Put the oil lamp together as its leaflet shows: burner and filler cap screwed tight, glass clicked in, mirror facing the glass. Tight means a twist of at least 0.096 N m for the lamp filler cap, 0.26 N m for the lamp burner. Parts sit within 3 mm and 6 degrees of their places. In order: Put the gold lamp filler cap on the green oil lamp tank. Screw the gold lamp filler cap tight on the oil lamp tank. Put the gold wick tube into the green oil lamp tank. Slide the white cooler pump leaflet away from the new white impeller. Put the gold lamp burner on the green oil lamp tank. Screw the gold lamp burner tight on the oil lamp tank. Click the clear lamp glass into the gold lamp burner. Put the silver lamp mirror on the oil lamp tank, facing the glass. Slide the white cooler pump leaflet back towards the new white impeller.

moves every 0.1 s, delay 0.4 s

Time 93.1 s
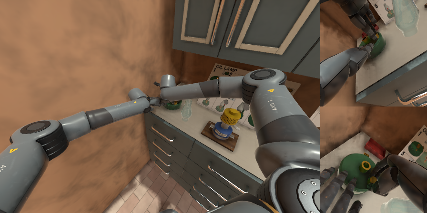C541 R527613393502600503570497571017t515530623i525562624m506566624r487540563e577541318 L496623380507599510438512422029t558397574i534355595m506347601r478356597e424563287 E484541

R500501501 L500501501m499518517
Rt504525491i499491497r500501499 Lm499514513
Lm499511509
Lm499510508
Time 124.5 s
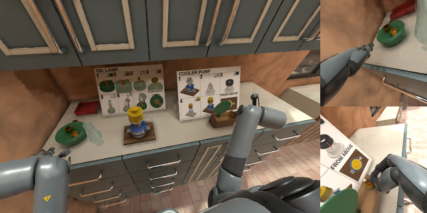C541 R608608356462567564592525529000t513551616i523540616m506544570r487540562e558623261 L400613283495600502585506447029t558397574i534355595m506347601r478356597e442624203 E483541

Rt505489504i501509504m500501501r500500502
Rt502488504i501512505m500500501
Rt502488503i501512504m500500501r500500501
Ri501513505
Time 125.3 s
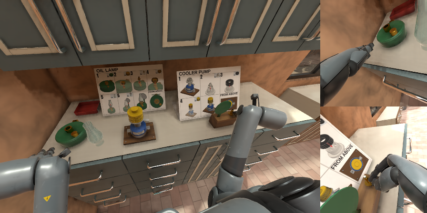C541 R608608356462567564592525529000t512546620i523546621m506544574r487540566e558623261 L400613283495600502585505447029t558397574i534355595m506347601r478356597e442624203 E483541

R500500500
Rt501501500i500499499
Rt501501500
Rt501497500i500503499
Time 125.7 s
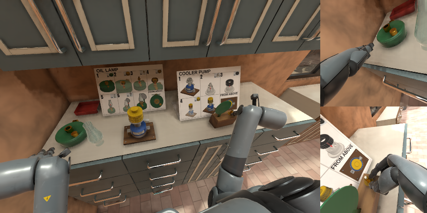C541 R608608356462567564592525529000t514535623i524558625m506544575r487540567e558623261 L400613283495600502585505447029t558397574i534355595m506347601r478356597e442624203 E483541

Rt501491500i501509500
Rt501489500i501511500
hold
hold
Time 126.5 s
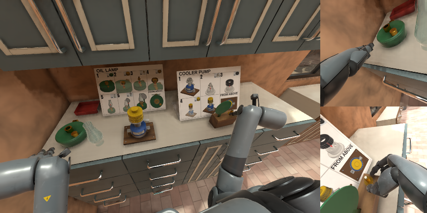C541 R608608356462567564592525529015t517525623i525568625m506544575r487540567e558623261 L400613283495600502585505447029t558397574i534355595m506347601r478356597e442624203 E483541

R499500503e505500499
R498499506e509500498
R498499507e511499499
R498499507e510499499
R499500505
hold
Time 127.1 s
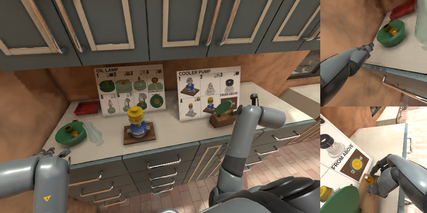C541 R607608357462567564592525529016t517524623i526569625m506544575r487540567e559623260 L400613283495600502585505447029t558397574i534355595m506347601r478356597e442624203 E483541

hold
hold
Rt500505500i499495500e504500498
Rt500510500i499490500e508499495
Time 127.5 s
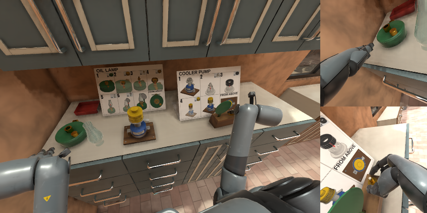C541 R607608359462567564592525529016t517524623i526569625m506544575r487540567e562623260 L400613283495600502585506447029t558397574i534355595m506347601r478356597e442624203 E483541

Rt500511500i499489500e510499494
Rt500502500i500498499m500500499r500500499e510499494
Rt501506499i500494498m500500498r500500498e510499495
Rt501510497i499490496m500500497r500500497e509499495
Rt501511497m500500497r500500497e510499495
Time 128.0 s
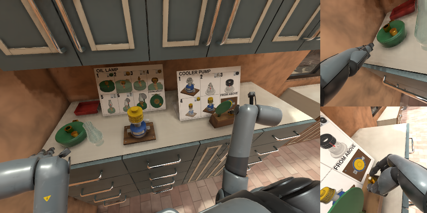C541 R607608359462567564592525529007t517530623i525563625m506544575r487540567e564623259 L400613283495600502585505447029t558397574i534355595m506347601r478356597e442624203 E483541

R500500500m500500497r500500497e510498494
Rm500500497r500500497e510498494
R500500500i499491497m500500497r500500497e510498494
Rm500500497r500500497e509498495
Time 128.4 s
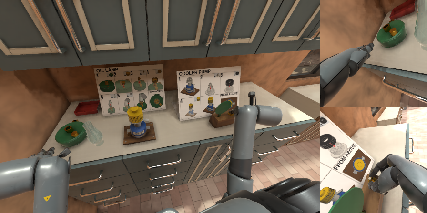C541 R607607359462567564592525529000t516534623i524558624m506544573r487540565e568623256 L400613283495600502585505447029t558397574i534355595m506347601r478356597e442624203 E483541

Rm500500497r500500497e508498495
hold
Rm500500497r500501498
hold
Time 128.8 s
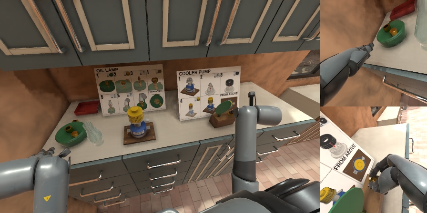C541 R607607359462567564592525529000t516535623i524558624m506544569r487540561e572622254 L400613283495600502585505447029t558397574i534355595m506347601r478356597e442624203 E483541

hold
R500491500t503509498i499490497m500501498r500501499
R500481500
R500475500
R500474500
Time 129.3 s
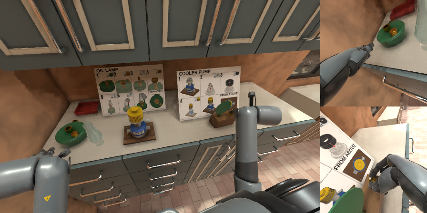C541 R607607359462567564592525529000t516535623i524558624m506544565r487541558e574622253 L400613283495600502585505447029t558397574i534355595m506347601r478356597e442624203 E483541

R500474500
R499474501500499501500e512493515
R497474505502496501500
R494474509504493502500
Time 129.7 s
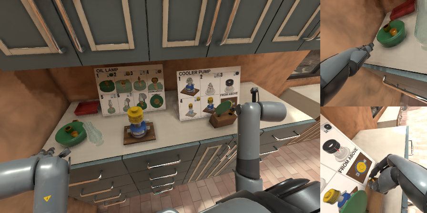C541 R607601359462567564592525529000t516535623i524557624m506545563r487542557e576621256 L400613283495600502585506447029t558397574i534355595m506347601r478356597e442624203 E483541

R490472515507488504500
R484469519509485505500
R477469519510483506500
R471470518511481506500
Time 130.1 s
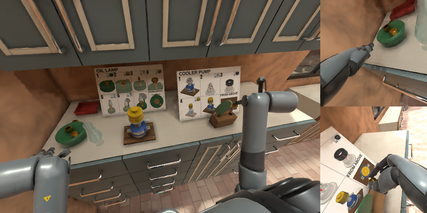C541 R606590360460566564591526531000t516535623i524557625m506545563r487542557e580618263 L400613283495600502585506447029t558397574i534355595m506347601r478356597e442624203 E483541

R465473516511481506500
R460477513510481505500
R457482510509482505500
R455486507509483504500
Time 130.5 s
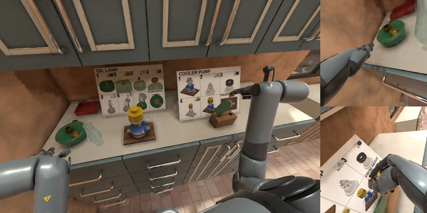C541 R599577367443555561581527552000t516535623i524557625m506545563r487542557e581615273 L400613283495600502585506447029t558397574i534355595m506347601r478356597e442624203 E483541

R454488505508484504500
R453490503507485504500
R452493501507486503500
R452494499506487503500
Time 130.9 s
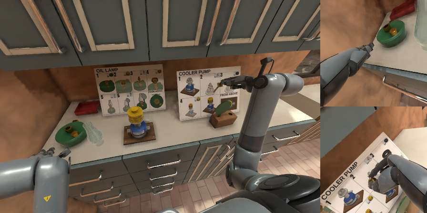C541 R581567373423542549561523576000t516535623i524557625m506545563r487542557e577613280 L400613283495600502585506447029t558397574i534355595m506347601r478356597e442624203 E483541

R452496498505487502500
R451497497505487502500
R451498495505488502500
R452499494505489502500
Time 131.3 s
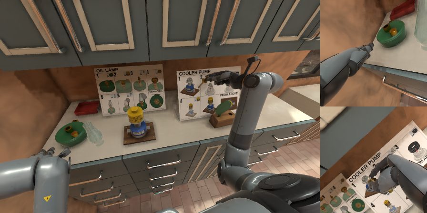C541 R561562374412533534541516590000t516535623i524557625m506545563r487542557e570614282 L400613283495600502585506447029t558397574i534355595m506347601r478356597e442624203 E483541

R452500494504489502500e499503494
R451500493504490501500e502503494
R452502492504490501500e497503496
R452502491504490501500e502502497
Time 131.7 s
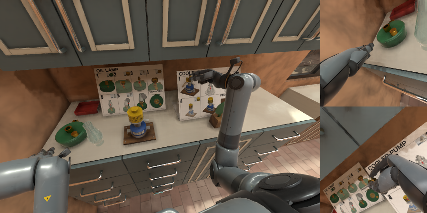C541 R539560372406528519523510597000t516535623i524557625m506545563r487542557e564615282 L400613283495600502585506447029t558397574i534355595m506347601r478356597e442624203 E483541

R451503491503491501500e501501498
R452504490502492501500
R452504489502492501500
R451504489503492500500e500498503
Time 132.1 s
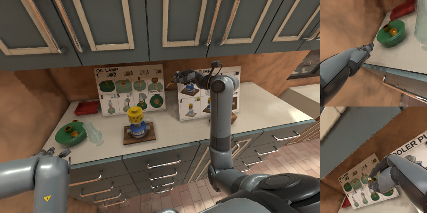C541 R518560368403525506507504600000t516535623i524557625m506545563r487542557e562616280 L400613283495600502585506447029t558397574i534355595m506347601r478356597e441624203 E483541

R452505489503492499500e502497505
R454506488502492499500e492498505
R453506488501493500500e487498505
R451506488501493499500e496495510
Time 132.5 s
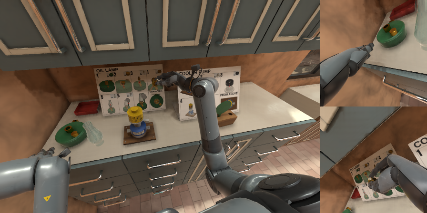C541 R497562363403524494494500600000t516535623i524557625m506545563r487542557e559617280 L400613283495600502585506447029t558397574i534355595m506347601r478356597e441624203 E483541

R452506487501493499500e496494511
R454507487501494498500
R454508487501494498500e488494512
R453508487501494497500e492491516
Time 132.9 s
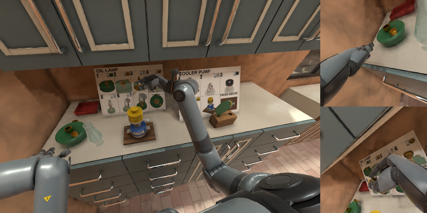C541 R477564358405525484483497598000t516535623i524557625m506545563r487542557e557616282 L400613283495600502585506447029t558397574i534355595m506347601r478356597e441624203 E483541

R453509487500494496500e486490514 L500500500
R454509487500495496500e485488515
R453509487499495496500e486485518
R454510488499495495500e487482521
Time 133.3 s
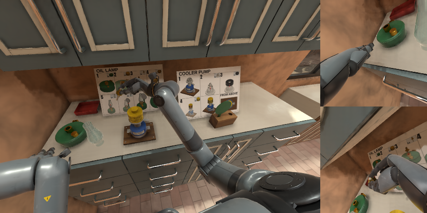C541 R456567352407528475473496596000t516535623i524557625m506545563r487542557e554613287 L400613283495600502585506447029t558397574i534355595m506347601r478356597e441624203 E483541

R453511488499495493500e483479522
R453512488499495492500e481475523
R454511489499495491500e479471523
R454512490499495490500e476465524
